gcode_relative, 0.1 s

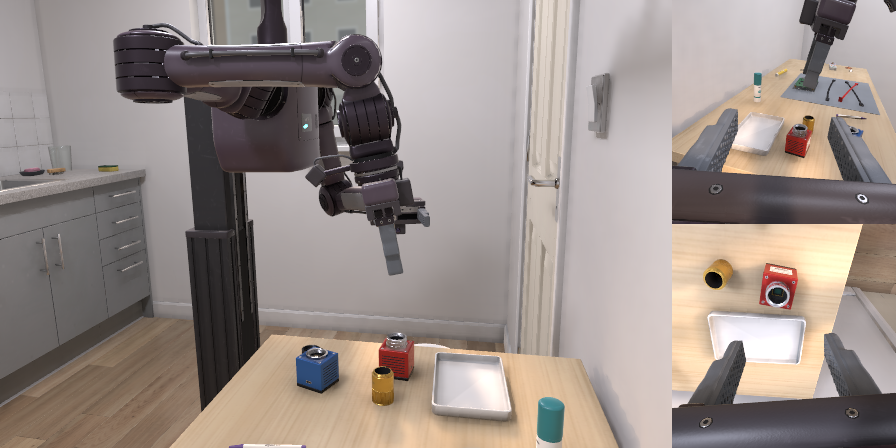R 397 -464 976, 18 1 -98, -19 98 -2, 64. L 384 -236 987, 27 -96 -2, -96 -27 -1, 74. Camera 507 -1215 1187, -25 95 -20, 97 25 -3

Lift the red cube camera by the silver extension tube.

T1 G91 G1 X1.5 Y-1.9 Z-21.4 A0.3 B3.2 C-9.4 S64.4
T2 G91 G1 X3.5 Y-8.8 Z-20.3
